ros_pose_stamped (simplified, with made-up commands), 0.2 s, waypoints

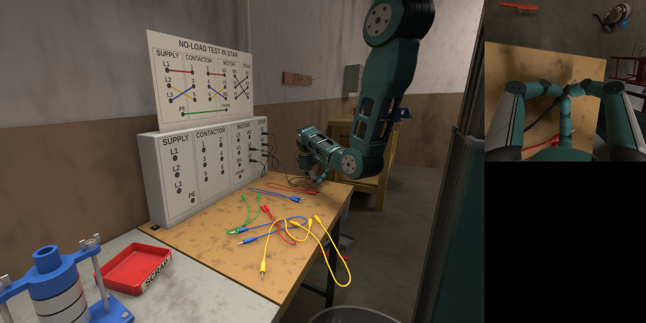R 298 -288 20, -42 -32 -85, -86 43 27, 11, tips 0 -14 136, 12 7 136, -13 7 135. Base. Camera 45 667 381, 55 -79 -27, -82 -57 -4
pose: {position: {x: 0.2983, y: -0.2880, z: 0.0203}, orientation: {x: 0.535, y: -0.798, z: 0.016, w: 0.277}}
gripper: {position: 0.0111}
thumb: {thumb_x: 0.0000, thumb_y: -0.0136, thumb_z: 0.1361}
index: {index_x: 0.0116, index_y: 0.0067, index_z: 0.1357}
middle: {middle_x: -0.0126, middle_y: 0.0073, middle_z: 0.1354}
base: {forward: 0.0000, left: 0.0000, turn_left: 0.000}

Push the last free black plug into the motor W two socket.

pose: {position: {x: 0.2983, y: -0.2875, z: 0.0495}, orientation: {x: 0.531, y: -0.801, z: 0.017, w: 0.276}}
gripper: {position: 0.0087}
thumb: {thumb_x: 0.0000, thumb_y: -0.0115, thumb_z: 0.1348}
index: {index_x: 0.0105, index_y: 0.0067, index_z: 0.1347}
middle: {middle_x: -0.0113, middle_y: 0.0051, middle_z: 0.1342}
